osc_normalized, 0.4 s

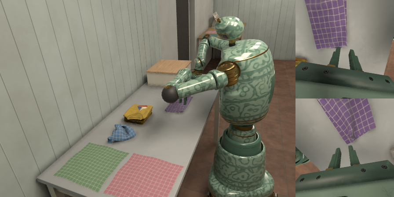R 369 -140 858, 17 11 -98, 93 -34 12, 23. L 383 110 865, 11 -11 -99, -96 27 -13, 26. Base. Camera -48 1390 1558, 43 -79 -43, -90 -44 -9

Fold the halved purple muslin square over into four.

[0.010, -0.013, -0.001, 0.073, 0.018, -0.321, 0.53, 0.150, -0.142, 0.024, 0.064, 0.029, -0.365, 0.54, 0.000, 0.000, 0.000]
